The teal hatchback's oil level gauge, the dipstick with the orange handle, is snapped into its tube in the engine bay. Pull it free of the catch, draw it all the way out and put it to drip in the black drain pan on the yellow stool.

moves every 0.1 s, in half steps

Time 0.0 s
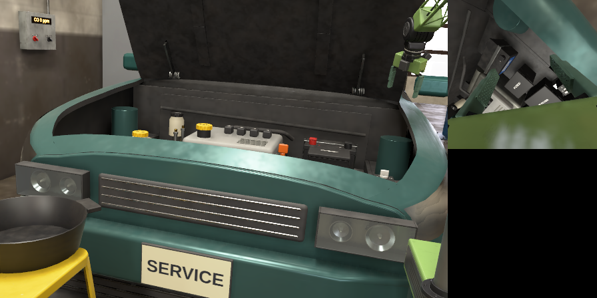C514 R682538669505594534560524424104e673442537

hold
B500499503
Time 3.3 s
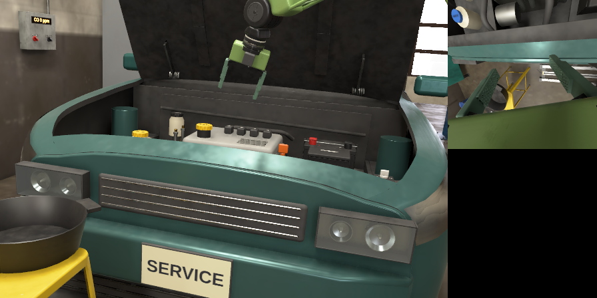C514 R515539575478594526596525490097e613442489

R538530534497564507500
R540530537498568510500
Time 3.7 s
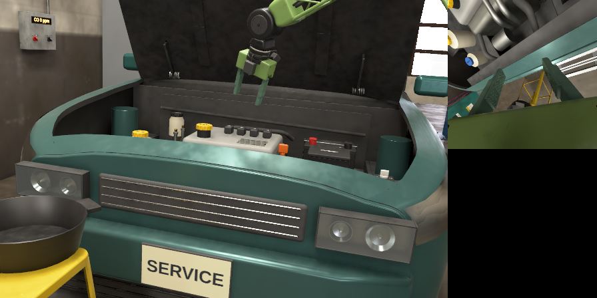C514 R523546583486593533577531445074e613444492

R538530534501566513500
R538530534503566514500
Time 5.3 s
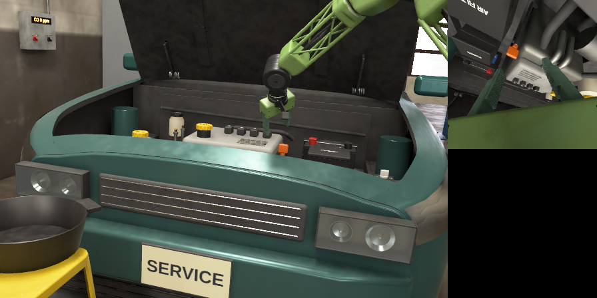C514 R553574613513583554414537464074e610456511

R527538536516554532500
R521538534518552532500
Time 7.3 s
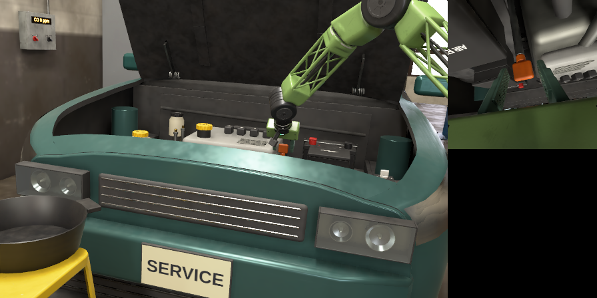C514 R564597633517578560404500527054e607472528

R500506504
hold
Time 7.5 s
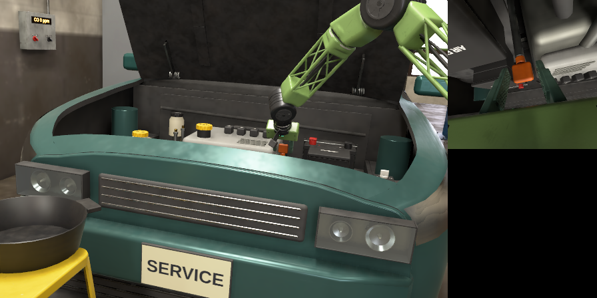C514 R564598634517578561404500527050e607472528

hold
R500500500500500500460
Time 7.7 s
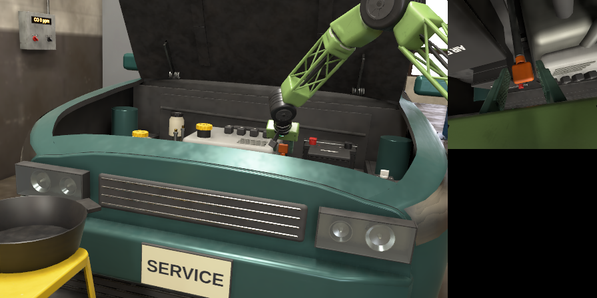C514 R564598634517578561404500527050e607472528

R500500500500500500460
R500500500500500500460
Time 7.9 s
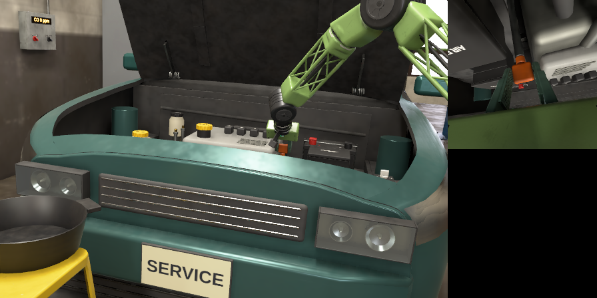C514 R564599634517578561404500527036e607472528

R500500500500500500490
R500500500500500500490
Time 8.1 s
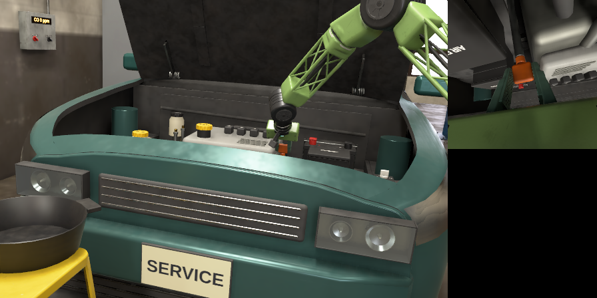C514 R564599634517578561404500527035e607472529

R498500499500500500490
hold
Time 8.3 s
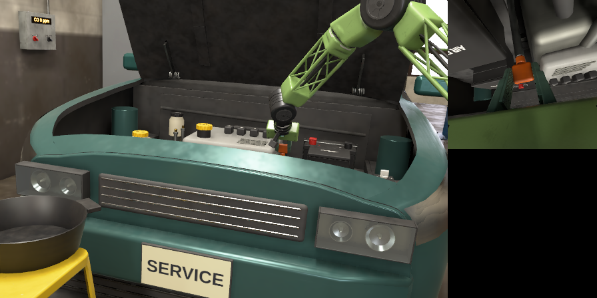C514 R564599634517578561404500527034e607472529

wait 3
R500494500
R500490500
R498482499
R498476499
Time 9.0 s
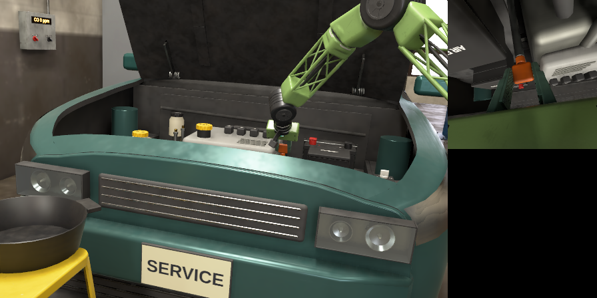C514 R564598634517578561404500527034e607472528

R499470497
R500482500
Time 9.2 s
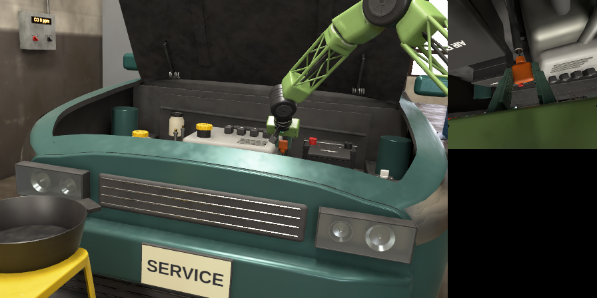C514 R564595634517578561404500527034e608470527

R502476501
R500464500
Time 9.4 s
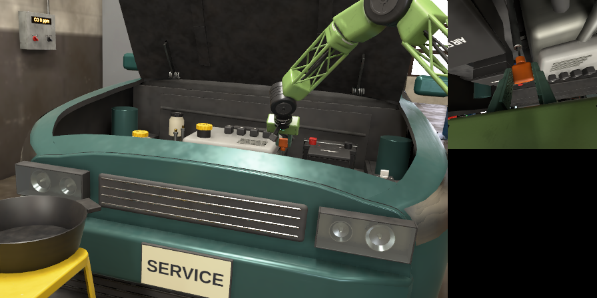C514 R564592634517578561404500527034e609469526

R500450500
R501436498
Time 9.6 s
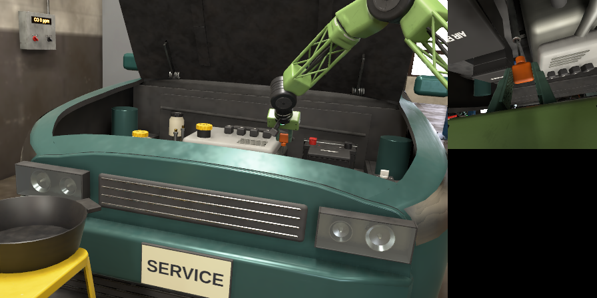C514 R564587634517578561404500527034e610466525

R501418498
R500402500
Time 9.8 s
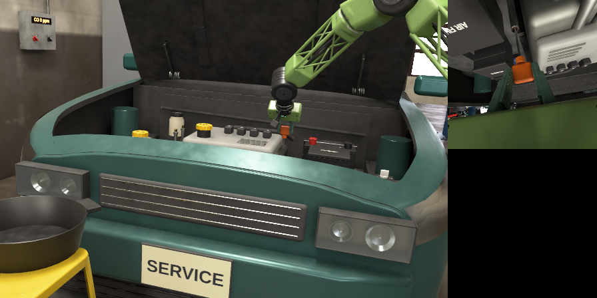C514 R564578634517578561404500527034e613463522

R500394500
R500390500
